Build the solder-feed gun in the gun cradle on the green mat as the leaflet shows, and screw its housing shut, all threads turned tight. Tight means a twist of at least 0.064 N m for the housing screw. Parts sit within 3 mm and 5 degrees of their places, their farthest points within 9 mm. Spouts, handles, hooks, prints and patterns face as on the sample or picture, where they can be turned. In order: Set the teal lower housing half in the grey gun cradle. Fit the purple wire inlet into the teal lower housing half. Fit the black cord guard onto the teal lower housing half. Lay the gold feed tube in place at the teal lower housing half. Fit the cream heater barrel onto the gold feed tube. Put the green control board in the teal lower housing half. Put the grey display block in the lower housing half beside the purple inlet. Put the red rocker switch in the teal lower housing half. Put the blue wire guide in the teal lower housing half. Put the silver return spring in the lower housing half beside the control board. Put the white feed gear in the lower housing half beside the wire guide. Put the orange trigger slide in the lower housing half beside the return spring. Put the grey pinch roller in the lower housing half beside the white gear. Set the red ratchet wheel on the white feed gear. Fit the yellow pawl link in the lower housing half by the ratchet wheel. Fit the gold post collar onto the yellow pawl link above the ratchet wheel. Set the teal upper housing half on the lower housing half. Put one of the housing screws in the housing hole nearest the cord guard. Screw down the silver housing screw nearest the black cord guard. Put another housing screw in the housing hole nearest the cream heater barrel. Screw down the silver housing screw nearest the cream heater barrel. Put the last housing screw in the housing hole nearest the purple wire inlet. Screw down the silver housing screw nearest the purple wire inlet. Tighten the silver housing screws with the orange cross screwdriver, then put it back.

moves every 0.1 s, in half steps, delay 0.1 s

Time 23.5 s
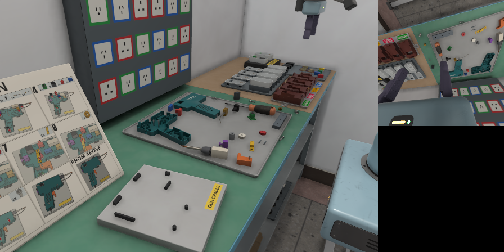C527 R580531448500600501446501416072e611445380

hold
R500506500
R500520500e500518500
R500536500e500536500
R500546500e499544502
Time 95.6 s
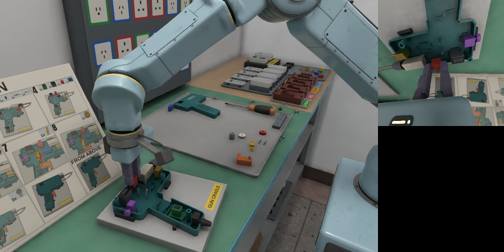C527 R466590356499600500466500406018e536500374

R500508500
hold
hold
R500500500500500500510
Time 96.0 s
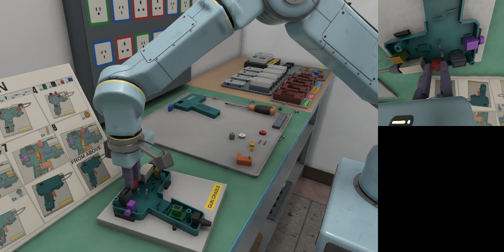C527 R466592356499600500466500406018e536500374

R500500500500500500503
hold
hold
hold
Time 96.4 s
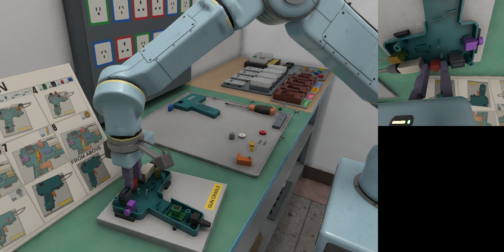C527 R466592356499600500466500406021e536500374

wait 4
R499496498
R500480500
R500464508
R503458542500508500500
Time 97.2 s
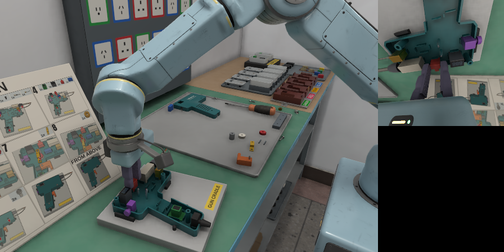C527 R466589356499600500466500406021e537499374

R508460579500518500503
R513474609500532500500
R514492620500544500500
R513502623501552498500e513498553
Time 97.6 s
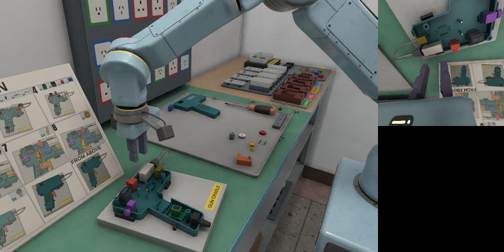C527 R468582377499600500446500416024e541495383

R513500623500556500500
R513500621500556500500
R514500620500554500500
R513502623500556500500
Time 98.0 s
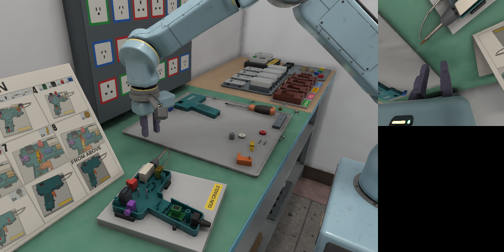C527 R471582404499600500417500445024e544495393

R511500623500554500500
R511500621501554498500
R513500621502556499500
R513502621502556501500
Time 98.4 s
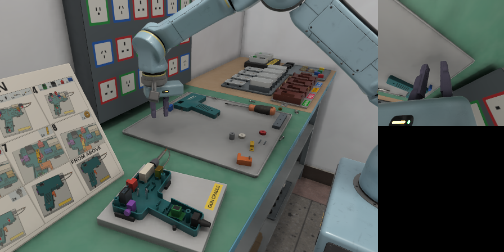C527 R473582431500600500401500484024e543500403

R513500621500554500500
R513502623500554500500
R512506619500552500500
R512522611500544500500
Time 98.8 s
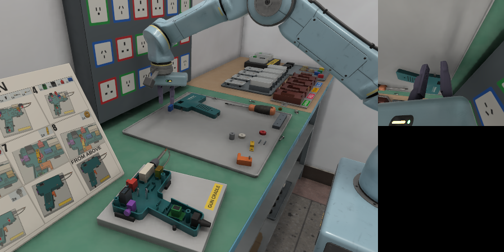C527 R476582457500600500403500524024e542510414

R510540596502530501500
R506546564502516501500
R503540530
R501524511
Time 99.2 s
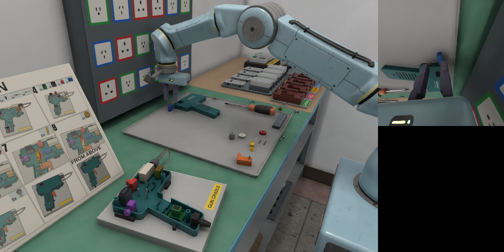C527 R477590471500600500407500538024e540522423

hold
hold
hold
hold
R501510498
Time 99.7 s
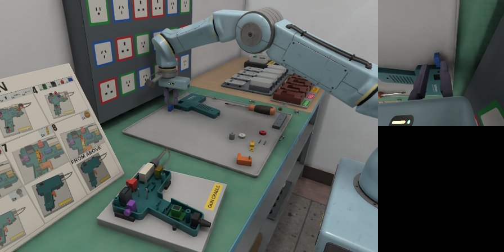C527 R477592472500600501407500537024e540523423

R499520498499500502500
R501526498
R502522499
R502514501
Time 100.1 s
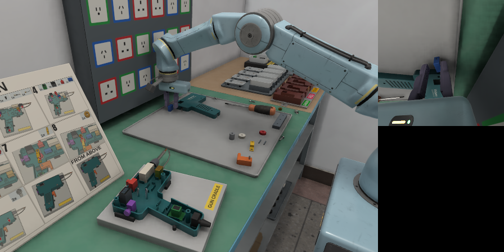C527 R478597471499600501407499537024e540524423

hold
R500500500
R501500498500500500484
R500500500
hold
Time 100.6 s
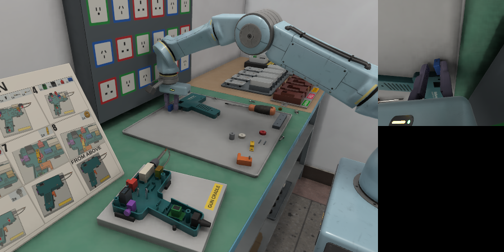C527 R478597471499600501407499538024e540524423

R500500500
hold
hold
hold
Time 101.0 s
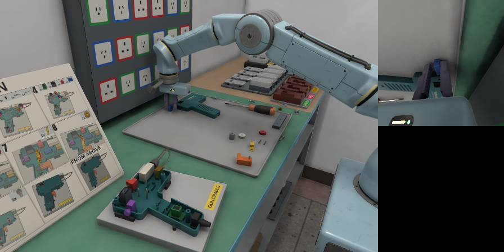C527 R478597471499600501407499537011e540524423

hold
hold
R500500500500500500497
hold
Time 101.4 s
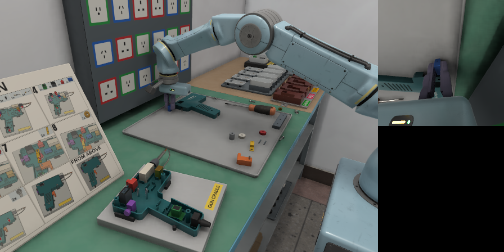C527 R478597471499600501407499537010e540524423

hold
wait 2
R500480500
R501458498
R500430485
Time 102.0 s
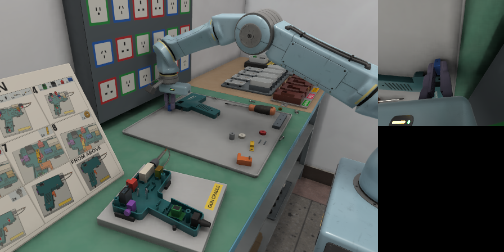C527 R478595471499600501407499537010e541522423

R499416467e514446477
R496430429500498500500e515428458
R496462398
R494486381
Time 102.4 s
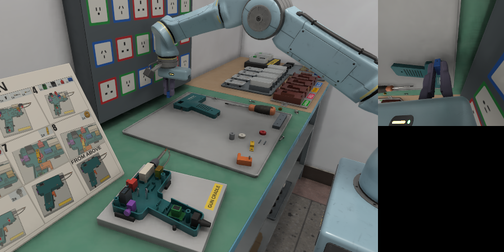C527 R477580460499600501407499537010e544508414

R495496377
R495500377
R495500379498498499500
R495500379
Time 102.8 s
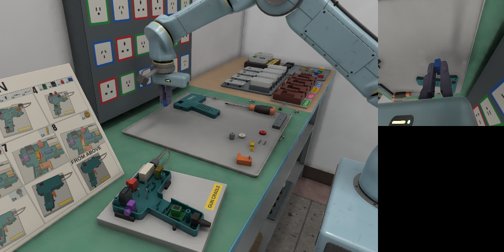C527 R477579434499600501407499536010e545496399

R493500376500498500500
R494498374
R495498377
R495500377
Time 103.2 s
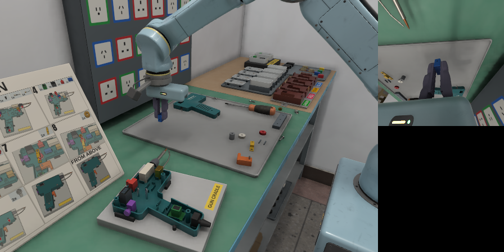C527 R476579407499600501406499535010e546490384

R493500376499498498500
R493500376
R495500379500498500500
R495506385
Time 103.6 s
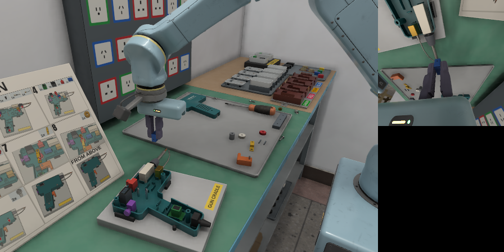C527 R475579377499600500406499534010e546489371

R496514391e496504453
R498522423
R497524456
R499516481
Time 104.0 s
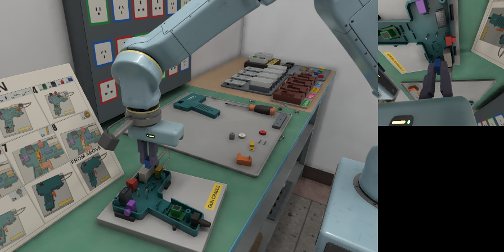C527 R474583360499600500406499534010e544490363

R500506494
hold
hold
R501508502
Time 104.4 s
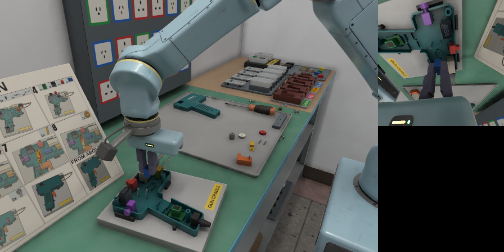C527 R474584359499600500406499534010e544491362

R501518502500502500500
R502526501
R501530498
R500528500
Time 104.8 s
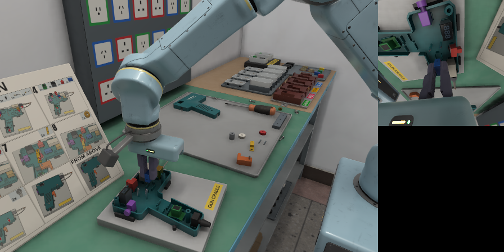C527 R474590359499600500406499535010e542492362

R500524500
R500520500
R500514500
R500508500
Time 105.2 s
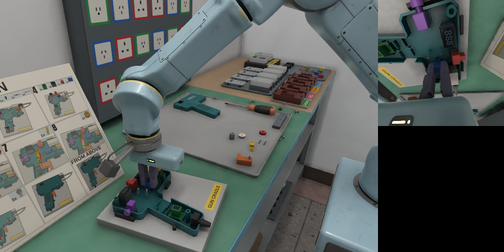C527 R474593359499600500406499535010e540494362

hold
hold
R500500500500500500506
hold
hold
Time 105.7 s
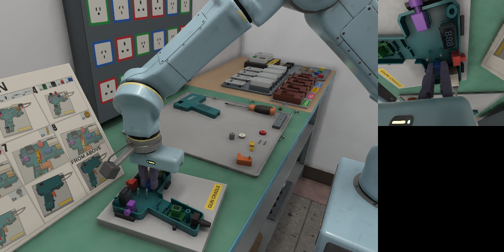C527 R474594359499600500406499535016e540495362

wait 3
R498500501
R496496501
R498480501
R505462505
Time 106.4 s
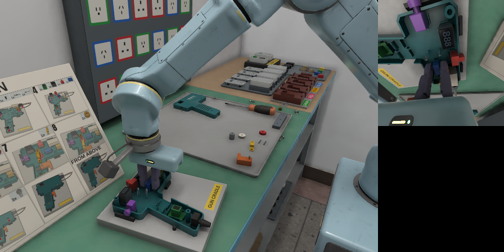C527 R474591359499600500406499535016e541494362

R526450526
R551450549500500500507
R575466569500498500500
R585490578500494500500
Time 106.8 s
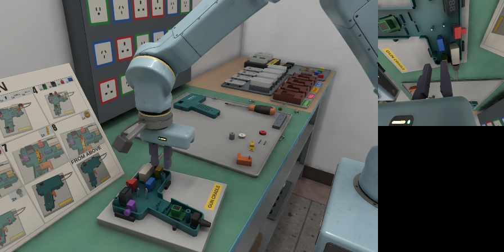C527 R484582369499600500406499534023e550484367

R588500583500492500500
R590500584500492500500
R590500584501492498500
R590500584501492498500
